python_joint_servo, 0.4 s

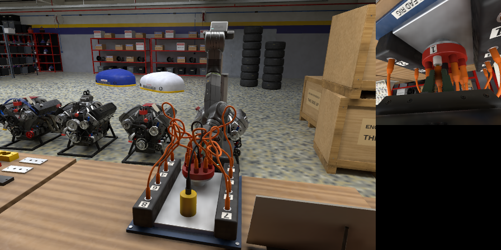R joints -7 16 134 -122 24 145, 457 6 151, 68 -27 -69, 37 93 1, 14. Torso joints 408. Base. Camera 1448 170 577, -93 -21 -29, -22 98 1
arm.servo_j([-0.125, 0.280, 2.347, -2.126, 0.421, 2.537])
arm.gripper.move(0.014)
torso.move(0.408)
base.move(0.000, 0.000, 0.000)

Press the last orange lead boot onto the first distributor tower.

arm.servo_j([-0.104, 0.320, 2.348, -2.221, 0.429, 2.624])
arm.gripper.move(0.000)
